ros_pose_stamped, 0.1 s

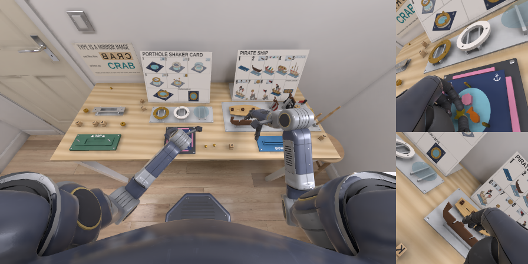R 452 -257 143, 0 0 -100, 98 18 0, 96, tips 15 -12 123, 21 106 124, 4 106 125, -13 107 122, -28 104 102. L 455 112 5, 0 0 -100, -86 -50 0, 3, tips 18 -34 106, 19 -58 108, 7 -45 63, -10 -43 56, -22 -42 51. Base. Head 0 58. Camera 101 -1 667, 53 0 -85, 0 -100 0
right_pose: {position: {x: 0.4519, y: -0.2570, z: 0.1429}, orientation: {x: -0.640, y: -0.768, z: 0.001, w: 0.000}}
right_gripper: {position: 0.0960}
right_thumb: {thumb_x: 0.0150, thumb_y: -0.0120, thumb_z: 0.1231}
right_index: {index_x: 0.0211, index_y: 0.1056, index_z: 0.1242}
right_middle: {middle_x: 0.0040, middle_y: 0.1063, middle_z: 0.1253}
right_ring: {ring_x: -0.0125, ring_y: 0.1067, ring_z: 0.1216}
right_little: {little_x: -0.0281, little_y: 0.1044, little_z: 0.1022}
left_pose: {position: {x: 0.4550, y: 0.1121, z: 0.0050}, orientation: {x: -0.867, y: 0.498, z: 0.000, w: 0.001}}
left_gripper: {position: 0.0026}
left_thumb: {thumb_x: 0.0177, thumb_y: -0.0338, thumb_z: 0.1062}
left_index: {index_x: 0.0191, index_y: -0.0575, index_z: 0.1076}
left_middle: {middle_x: 0.0066, middle_y: -0.0451, middle_z: 0.0631}
left_ring: {ring_x: -0.0099, ring_y: -0.0433, ring_z: 0.0556}
left_little: {little_x: -0.0219, little_y: -0.0419, little_z: 0.0507}
base: {forward: 0.0000, left: 0.0000, turn_left: 0.000}
head: {pan: -0.002, tilt: 1.013}

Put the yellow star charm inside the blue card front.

right_pose: {position: {x: 0.4521, y: -0.2570, z: 0.1428}, orientation: {x: -0.640, y: -0.768, z: 0.001, w: 0.001}}
left_pose: {position: {x: 0.4548, y: 0.1116, z: 0.0055}, orientation: {x: -0.867, y: 0.498, z: 0.000, w: 0.001}}
left_gripper: {position: 0.0000}
left_thumb: {thumb_x: 0.0177, thumb_y: -0.0358, thumb_z: 0.1052}
left_index: {index_x: 0.0191, index_y: -0.0555, index_z: 0.1066}
left_middle: {middle_x: 0.0066, middle_y: -0.0444, middle_z: 0.0627}
left_ring: {ring_x: -0.0100, ring_y: -0.0435, ring_z: 0.0555}
left_little: {little_x: -0.0212, little_y: -0.0411, little_z: 0.0514}
base: {forward: 0.0003, left: -0.0002, turn_left: 0.000}
